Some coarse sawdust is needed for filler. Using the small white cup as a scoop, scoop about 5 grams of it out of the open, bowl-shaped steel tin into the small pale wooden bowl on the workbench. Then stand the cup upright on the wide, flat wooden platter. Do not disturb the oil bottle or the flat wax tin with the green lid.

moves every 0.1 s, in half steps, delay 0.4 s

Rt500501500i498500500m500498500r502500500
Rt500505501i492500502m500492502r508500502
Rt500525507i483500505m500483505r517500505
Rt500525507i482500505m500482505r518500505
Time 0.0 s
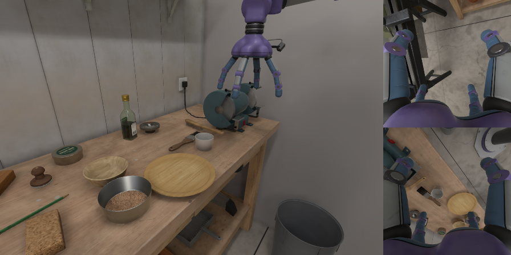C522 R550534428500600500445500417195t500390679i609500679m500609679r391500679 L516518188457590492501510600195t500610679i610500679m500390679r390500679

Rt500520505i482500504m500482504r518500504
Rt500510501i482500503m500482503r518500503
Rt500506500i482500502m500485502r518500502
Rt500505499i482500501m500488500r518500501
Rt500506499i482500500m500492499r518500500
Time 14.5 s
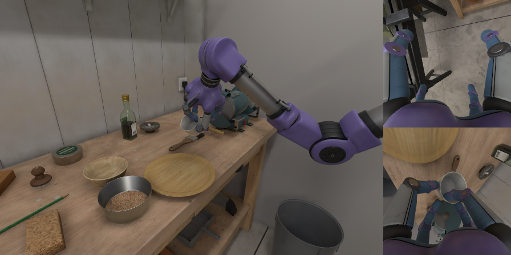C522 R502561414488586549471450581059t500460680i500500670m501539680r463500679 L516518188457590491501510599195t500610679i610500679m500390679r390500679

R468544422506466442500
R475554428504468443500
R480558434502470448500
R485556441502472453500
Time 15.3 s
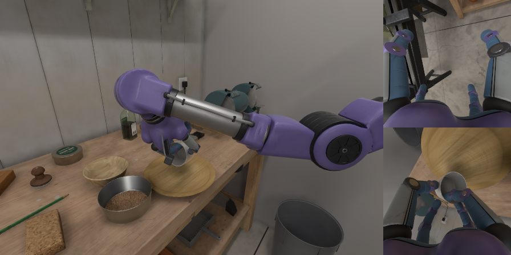C522 R490574385529575559414492551059t500460680i500500670m501539680r463500679 L516518188457590491501510600195t500610679i610500679m500390679r390500679

R500502500
R500506500500502500500
R498510501504502498500
R498510501505502497500
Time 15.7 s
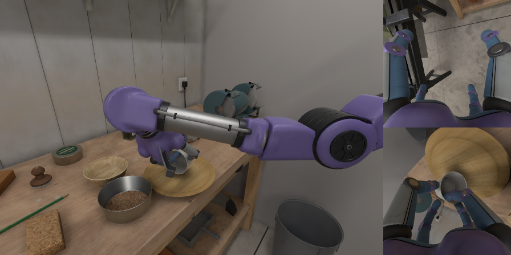C522 R489577382531572561411500546059t500460680i500500670m501539680r463500679 L516518188457590492501510600195t500610679i610500679m500390679r390500679

R500510500505500497500
R500508500504500498500
R500506500
R500504500
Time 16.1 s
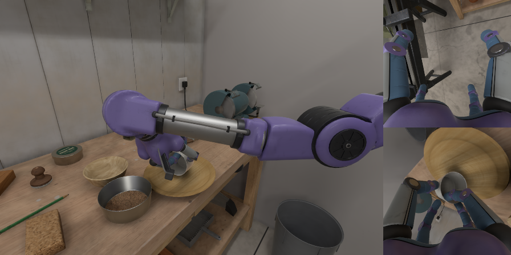C522 R489579382533571562412500547059t500460680i500500670m501539680r463500679 L516518188457590492501510600195t500610679i610500679m500390679r390500679

hold
R500504500
hold
R500500500
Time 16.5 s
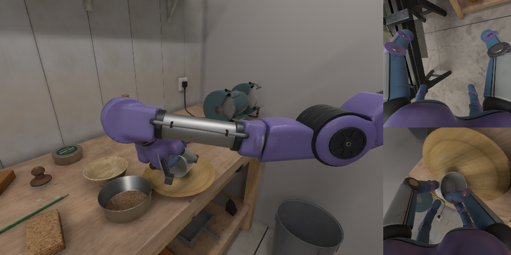C522 R489580382534570564412500547059t500460680i500500670m501539680r463500679 L516518188457590492501510600195t500610679i610500679m500390679r390500679

hold
hold
hold
hold
hold
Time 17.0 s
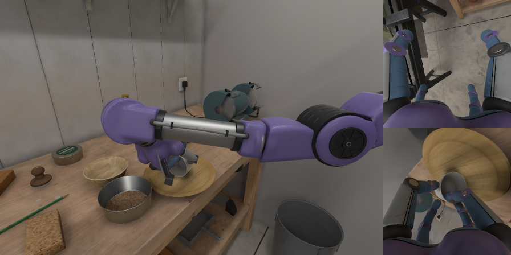C522 R489580382534570564412500547059t500460680i500500670m501539680r463500679 L516518188457590492501510600195t500610679i610500679m500390679r390500679

Rt500496500i500500501m500502500r496500500
Rt500487498i507500501m500508499r491500500
Rt500489497i507500501r490500500
Rt500486498i507500501m500508499
Rt500494500i515500508m500509500r497500500
Rt500499501i515500508m500506500
Rt500503501i516500507
Rt500503501i516500506
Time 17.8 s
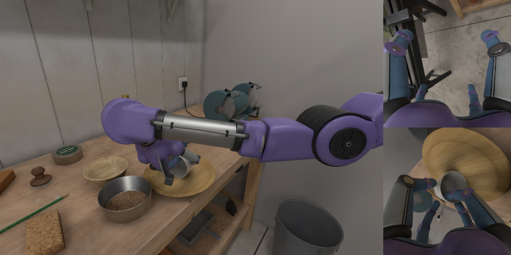C522 R489580382534570564412500547077t500449678i506500671m501545679r455500679 L516518188457590492501510600195t500610679i610500679m500390679r390500679

Rt500502501i517500506
Ri517500505
Rt500501500i517500504
Ri518500503
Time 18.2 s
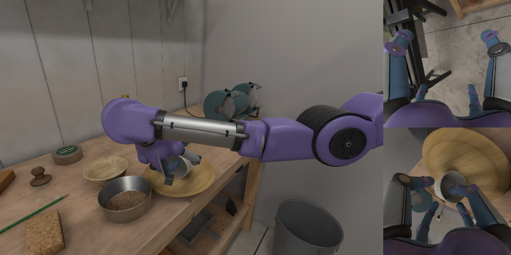C522 R489580382534570564412500547086t500446678i523500680m501552679r453500679 L516518188457590492501510600195t500610679i610500679m500390679r390500679

Ri518500503
R500500500498500501500i518500502
R504498503490502511500i518500501
R507496506479502521500i518500500
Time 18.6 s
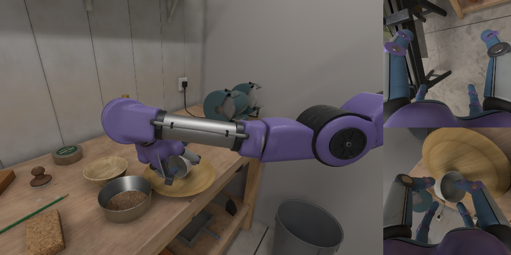C522 R489580382534570564412500547085t500447679i544500686m501552679r453500679 L516518188457590492501510600195t500610679i610500679m500390679r390500679

R511496508474502525500i518500499
R510498506473502526500i518500498
R510500506472500525500i518500497
R509500509472500525500i518500496
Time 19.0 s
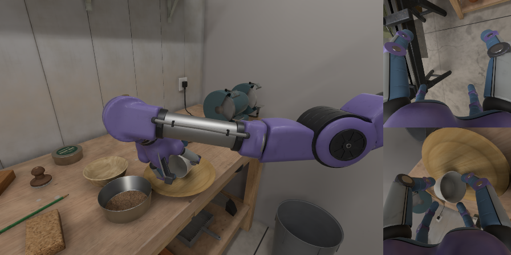C522 R490580382530575560412497548085t500448679i566500689m501552679r453500679 L516518188457590492501510600195t500610679i610500679m500390679r390500679

R507500510472498525500i517500496
R506502508471496523500i515500495
R506504508471496523500i513500495
R506506508470496521500i512500495
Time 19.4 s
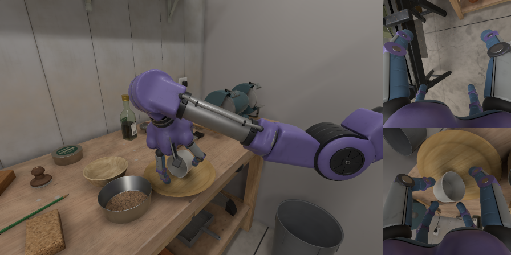C522 R491580383514589543413490549085t500448679i588500686m501552679r453500679 L516518188457590492501509600195t500610679i610500679m500390679r390500679

R504506509467496520500i513500494
R502504510467496518500i512500494
R503504512465494515500i511500494
R503506512464494513500i511500493
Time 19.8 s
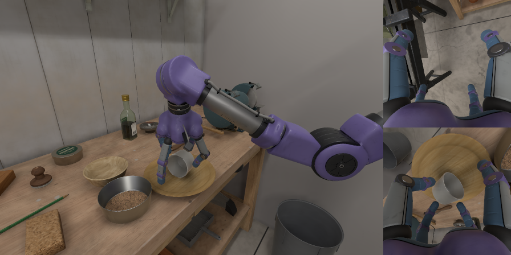C522 R492581384496597523414485549085t500448679i607500681m501552679r453500679 L516518188457590492501509600195t500610679i610500679m500390679r390500679

R503506512464494513500i511500493
R503506512464494513500i511500492
R502508513463496511500i512500492
R502510514463496511500i511500492
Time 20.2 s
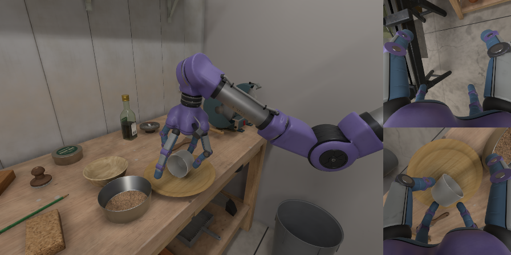C522 R492582385483599499414486550085t500448679i621500674m501552679r453500679 L516518188457590492501509600195t500610679i610500679m500390679r390500679

R502512514463498511500i507500495
R505512515463498511500
R505514515462498509500
R502512514465498510500
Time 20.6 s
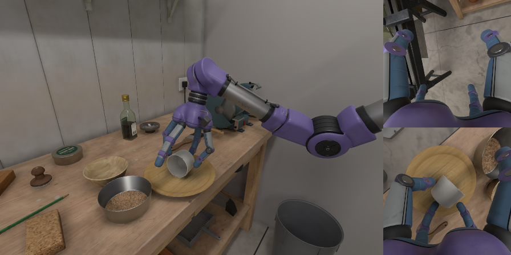C522 R493583386475593473413492549085t500448679i635500664m501552679r453500679 L516518188457590492501509600195t500610679i610500679m500390679r390500679

R501508511477500507500
hold
hold
hold
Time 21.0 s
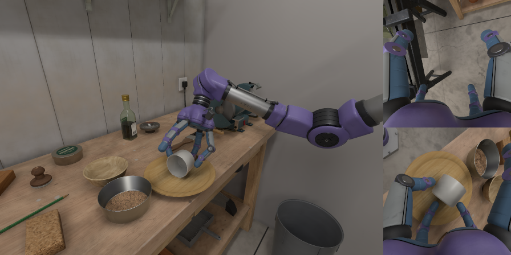C522 R493585388470580448413499549085t500448679i640500661m501552679r453500679 L516518188457590492501509600195t500610679i610500679m500390679r390500679

Rt500512500m499491501r507500502
hold
Rm500490500r508500501
Rt500506499m500489498r511500498
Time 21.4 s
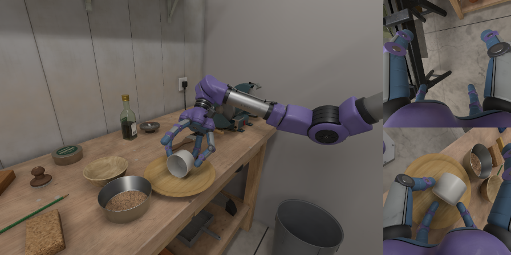C522 R493585389468576443413500549085t500448679i640500661m501552679r453500679 L516518188457590492501510600195t500610679i610500679m500390679r390500679

Rt500508498m500487497
Rt500512497m500486496
Rt500514496m499484495r502500500
Rt500516495
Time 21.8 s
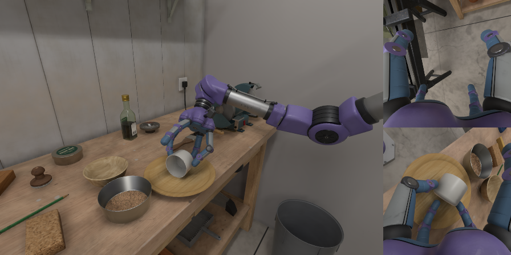C522 R493585389468576443413500549070t500457680i640500661m500546680r460500680 L516518188457590492501510600195t500610679i610500679m500390679r390500679

Rt500518494
hold
hold
hold
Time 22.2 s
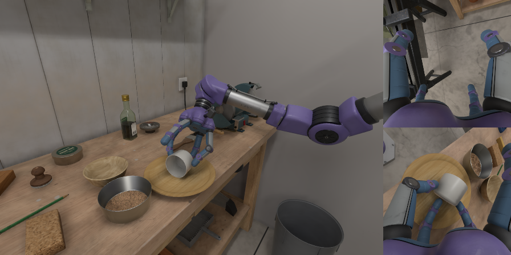C522 R493585389468576443413500549068t500459680i640500661m500546681r468500679 L516518188457590492501510600195t500610679i610500679m500390679r390500679

R500488500
R500476496500502500500
R493462481498516496500
R487456464498530492500
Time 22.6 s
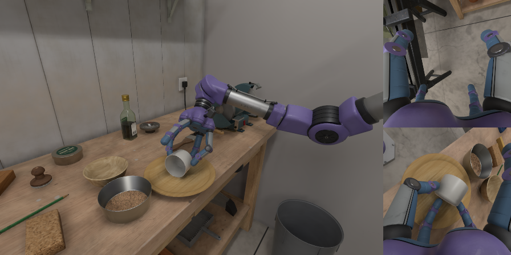C522 R493585389468576443413500549068t500462679i640500661m500549681r468500679 L516518188457590492501510600195t500610679i610500679m500390679r390500679

R485458454498534492500
R483464450497536493500
R481476451497536493500
R483488450495536494500
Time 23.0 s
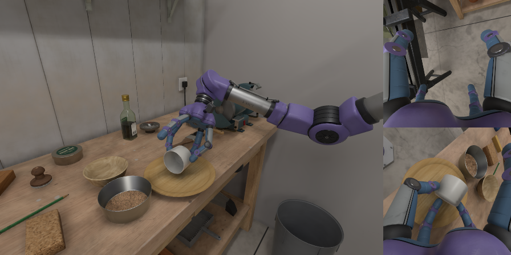C522 R492578385464576447419503559068t500462679i640500661m499549681r468500679 L516518188457590492501510600195t500610679i610500679m500390679r390500679

R486494451495536494500
R487496453495536494500
R486498451495536494500
R486498451496536495500
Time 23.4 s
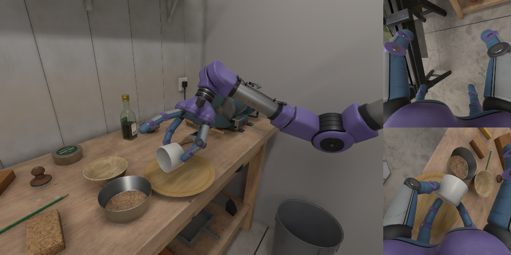C522 R488573375455578456438509578068t500462679i640500661m499549681r468500679 L516518188457590492501510600195t500610679i610500679m500390679r390500679

R488498451497536495500
R484498448497536493500
R477498442498536490500
R467498440499532489500
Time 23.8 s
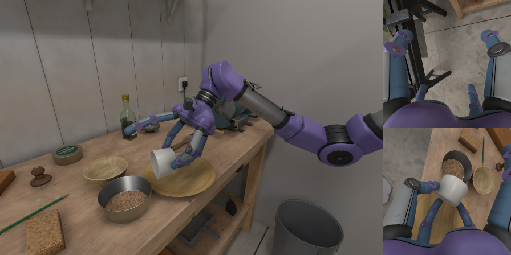C522 R484572365448578466462514592068t500462679i640500661m499549681r468500679 L516518188457590492501510600195t500610679i610500679m500390679r390500679

R445500449502522486500
R424504461504510480500
R426522471505504473500
R449536476505500469500
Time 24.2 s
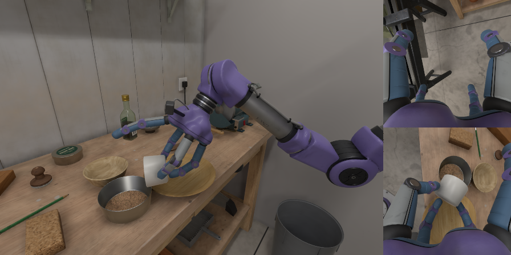C522 R479572354446582479489518598068t500462679i640500661m499550681r468500679 L516518188457590491501510600195t500610679i610500679m500390679r390500679

R477528475503498479500
R496512473
R505502469
R507500468
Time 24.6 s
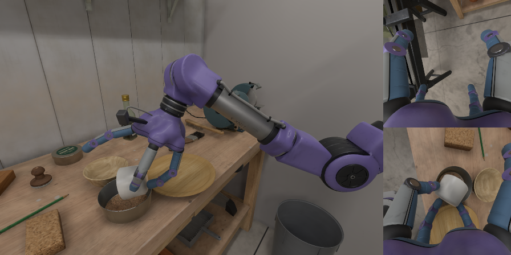C522 R466577347462591484497517599068t500462679i640500661m499550681r468500679 L516518188457590491501510600195t500610679i610500679m500390679r390500679

R507502468
R507498472501500502500
R511476490499500512500
R519458513497502521500
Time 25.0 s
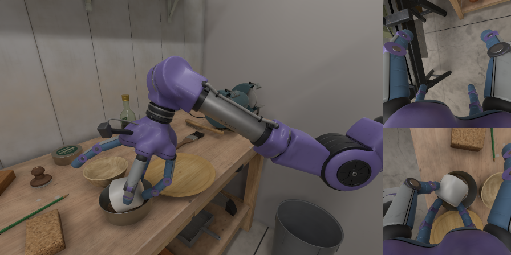C522 R466578340465592484497516599068t500462679i640500661m499550681r468500679 L516518188457590492501510600195t500610679i610500679m500390679r390500679

R538466528492510521500
R555484531487520515500
R565496529486524507500
R560498524487524502500
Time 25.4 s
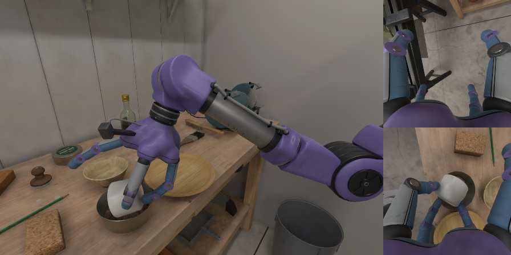C522 R468575338459590484496516599068t500462679i640500661m499550681r468500679 L516518188457590492501510600195t500610679i610500679m500390679r390500679

R537500513491516500500
hold
hold
hold
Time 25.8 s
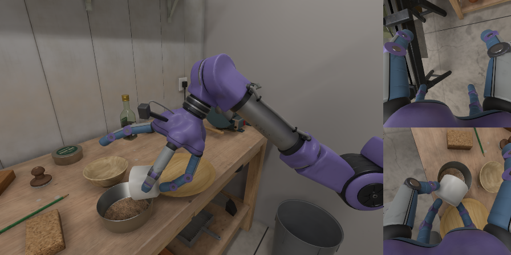C522 R481571344448584484511525596068t500462679i640500661m499550681r468500679 L516518188457590492501509600195t500610679i610500679m500390679r390500679

R484510494500500491500
R469518490500500487500
R461520488500500487500
R468520489498500487500
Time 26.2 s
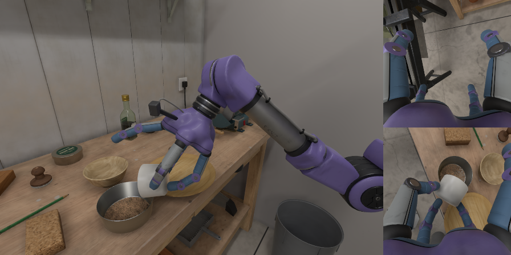C522 R482571345447583484513527595068t500462679i640500661m499550681r468500679 L516518188457590492501510600195t500610679i610500679m500390679r390500679

R483516493499500489500
R499512498500500491500
R518510500501500497500
R529508500500500504500
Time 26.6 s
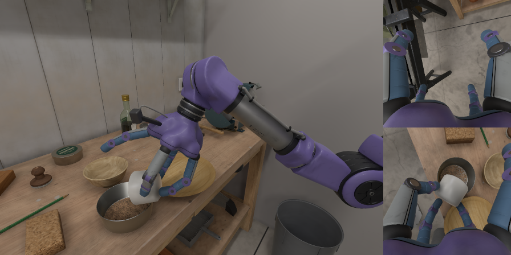C522 R475575343456588483516526595068t500462679i640500661m499550681r468500679 L516518188457590492501510600195t500610679i610500679m500390679r390500679

R530508499499500512500
R528508498500500518500
R528510498501500521500
R530510497501500520500
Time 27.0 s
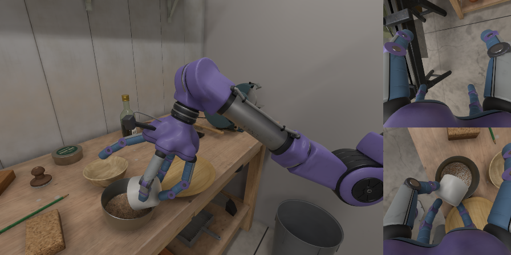C522 R477577342459590483517525595068t500462679i640500661m499550681r468500679 L516518188457590492501510600195t500610679i610500679m500390679r390500679

R530512499502500519500
R531514501502500519500
R532516498501500520500
R532518498500500522500
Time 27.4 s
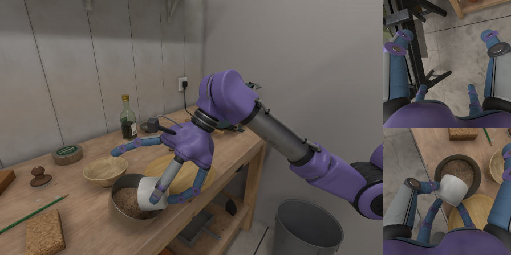C522 R484579342446583484513527595068t500462679i640500661m499550681r468500679 L516518188457590492501510600195t500610679i610500679m500390679r390500679

R528522498501500521500
R521524499502500519500
R513526500501500515500
R509524500499500512500
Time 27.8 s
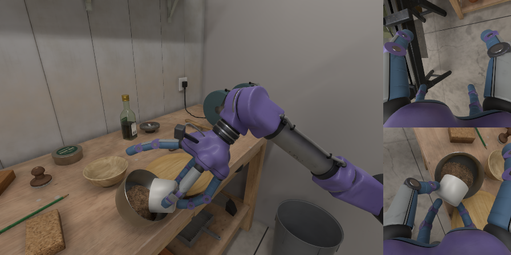C522 R490582341434574484509528596068t500462679i640500661m499550681r468500679 L516518188457590492501510600195t500610679i610500679m500390679r390500679

R506522499499500507500
R504518500500500504500
R504514500500500500500
R508510498500500496500
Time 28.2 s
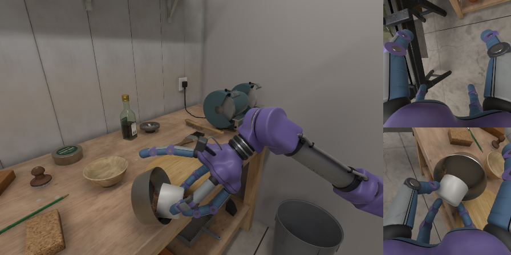C522 R493587341426566485505528596068t500462679i640500661m499550681r468500679 L516518188457590492501510600195t500610679i610500679m500390679r390500679

R508510498
R509508500
R520504499502500508500
R530502499501500517500
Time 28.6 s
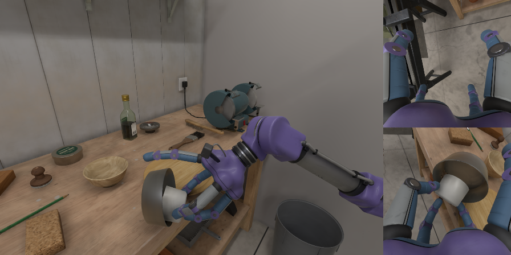C522 R495589341425565485505528596068t500462679i640500661m501550681r468500679 L516518188457590492501510600195t500610679i610500679m500390679r390500679

R524498500501500515500
hold
hold
hold
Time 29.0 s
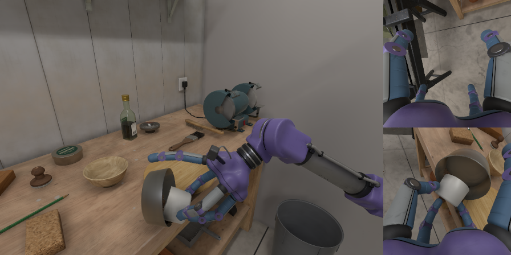C522 R499589341422560486504528596068t500462679i640500661m500550681r468500679 L516518188457590492501510600195t500610679i610500679m500390679r390500679

hold
hold
hold
hold
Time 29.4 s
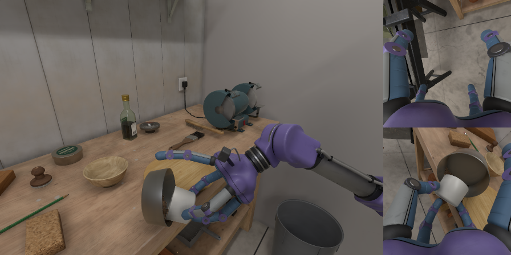C522 R500589341420558485503528596068t500462679i640500661m499550681r468500679 L516518188457590492501510600195t500610679i610500679m500390679r390500679

hold
hold
hold
hold
